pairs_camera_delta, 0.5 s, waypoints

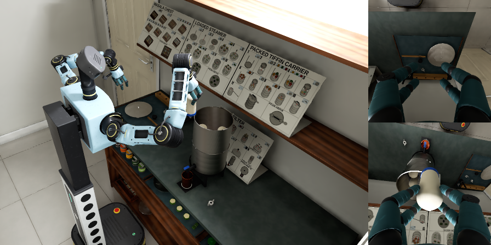R 33 -114 1352, 17 60 78, -75 -43 50, 34, tips 19 -24 131, 19 26 131, -19 22 130, -19 -21 130. L -397 -244 1864, 18 64 74, -63 -50 59, 43, tips 19 29 131, 19 -30 131, -19 -29 130, -19 29 131. Base. Camera 1317, 5 -78 -62

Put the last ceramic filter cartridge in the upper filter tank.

R: position x=+121 y=-39 z=+80 rotation rx=+1.0 ry=-11.3 rz=-9.0 grip=-15 thumb thumb_x=-1 thumb_y=+16 thumb_z=-5 index index_x=+2 index_y=-27 index_z=-11 middle middle_x=+2 middle_y=-21 middle_z=-8 ring ring_x=+2 ring_y=+21 ring_z=-8 | L: position x=+0 y=+0 z=+0 rotation rx=+0.1 ry=+0.0 rz=+0.0 grip=+1 thumb thumb_x=+0 thumb_y=-1 thumb_z=+0 index index_x=+0 index_y=+0 index_z=+0 middle middle_x=+0 middle_y=+0 middle_z=+0 ring ring_x=+0 ring_y=+0 ring_z=+0 | base forward=+0 left=+0 turn_left=+0.0
